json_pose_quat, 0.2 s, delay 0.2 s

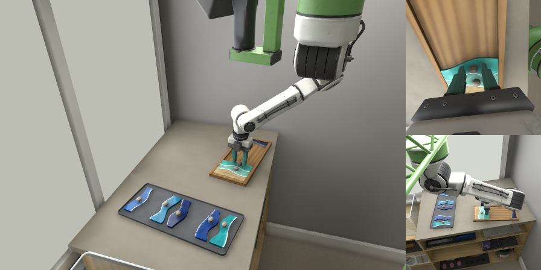R 650 -193 39, 1 1 -100, -99 -13 -1, 37. Base. Camera 145 760 802, 51 -70 -50, -82 -57 -4
{"arm": {"position": [0.650, -0.193, 0.039], "rotation": [0.006, -0.750, 0.661, -0.001], "gripper": 0.037}, "base": [0.000, 0.000, 0.000]}

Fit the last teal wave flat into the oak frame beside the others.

{"arm": {"position": [0.641, -0.171, 0.066], "rotation": [0.003, -0.689, 0.725, 0.000]}}
